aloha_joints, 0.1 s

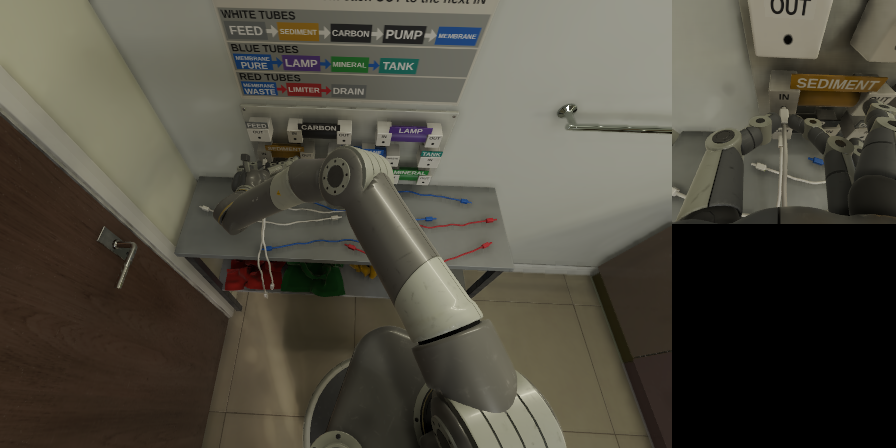R joints -42 81 40 74 66 -82 63, 551 654 973, 87 27 -41, 30 -95 0, 7, tips 0 -16 175, 30 108 169, 0 15 177, -30 107 170. Torso joints 928. Base. Head 22 60. Camera 2 182 1780, 47 19 -86, 37 -93 0
[-0.731, 1.422, 0.705, 1.299, 1.147, -1.434, 1.098, 0.05, 0.000, -0.016, 0.175, 0.030, 0.108, 0.169, 0.000, 0.015, 0.177, -0.030, 0.107, 0.170, 0.928, 0.000, 0.000, 0.000, 0.382, 1.044]

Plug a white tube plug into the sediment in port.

[-0.731, 1.423, 0.705, 1.290, 1.146, -1.427, 1.091, 0.00, 0.000, 0.006, 0.164, 0.030, 0.100, 0.174, 0.000, -0.018, 0.160, -0.030, 0.099, 0.175, 0.928, 0.000, 0.000, 0.000, 0.382, 1.043]
